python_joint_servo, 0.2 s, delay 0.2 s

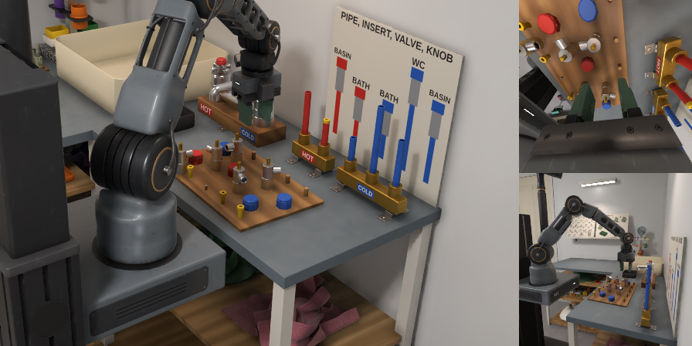R joints -27 31 96 0 53 -58, 492 221 906, 0 1 -100, 100 -9 0, 39. Torso joints 450. Base. Camera -546 -1057 1667, 56 67 -48, 79 -62 5
arm.servo_j([-0.471, 0.539, 1.668, 0.006, 0.930, -1.018])
arm.gripper.move(0.039)
torso.move(0.450)
base.move(0.000, 0.000, 0.000)

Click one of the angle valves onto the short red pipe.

arm.servo_j([-0.579, 0.477, 1.805, 0.005, 0.857, -1.503])
